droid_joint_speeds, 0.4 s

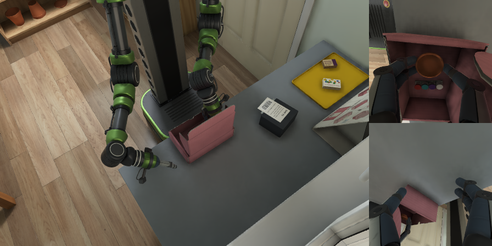R joints 35 21 73 56 -95 110, 549 -391 786, -2 35 -93, -70 -67 -24, 98, tips 0 -58 146, 12 57 147, -12 57 147. L joints -42 16 86 -27 -71 -137, 511 -100 781, 0 1 -100, 100 -1 0, 49, tips 0 32 145, 12 -34 147, -12 -33 146. Torso joints 584. Base. Camera 1023 -474 1845, -47 22 -86, 55 83 -9

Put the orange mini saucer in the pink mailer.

[0.00, 0.00, 0.00, 0.00, 0.00, 0.00, 0.22, 0.000, 0.000, 0.000, 0.000, 0.000, 0.000, 0.000, 0.000, 0.000, 0.00, -0.01, -0.17, -0.02, 0.16, 0.09, 0.73, 0.000, 0.000, 0.000, 0.000, 0.000, 0.000, 0.000, 0.000, 0.000, 0.000, 0.000, 0.000, 0.000]
